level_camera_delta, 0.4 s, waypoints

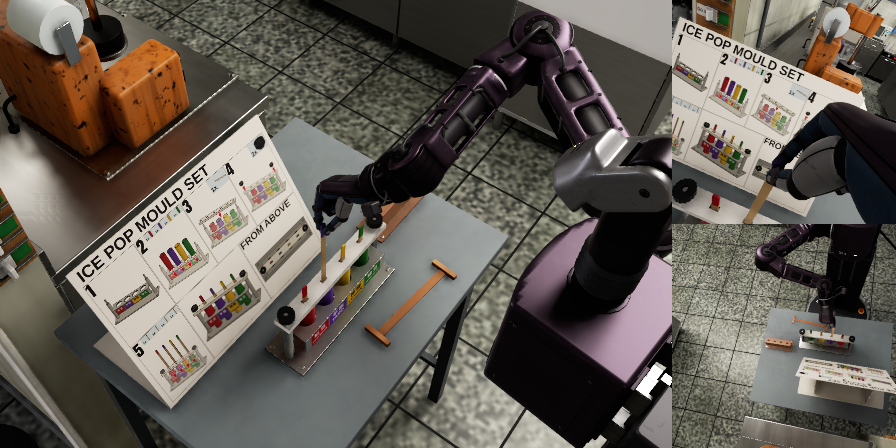R -13 929 697, -29 93 -24, -75 -6 66, 0, tips 13 34 104, 14 46 105, 6 37 59, -9 34 53, -18 33 48. Base. Camera 1220, 0 80 60, 100 -1 0

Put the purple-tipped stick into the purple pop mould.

R500517500500501500500t499503499i500497499m500500501r500500500l500500500 B500500500
